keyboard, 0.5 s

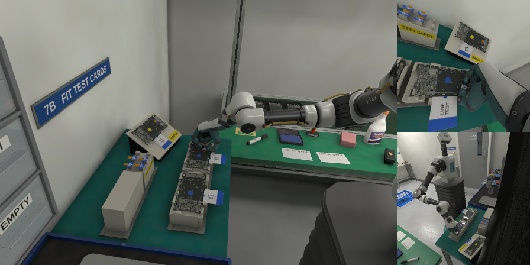R 42 546 795, -9 99 -11, -85 -2 53, 8, tips 17 30 106, 18 63 108, 7 43 74, -10 40 66, -22 39 59. Base. Camera 594, 2 51 86, 100 -4 0

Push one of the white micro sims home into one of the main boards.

> d1 f1 q2
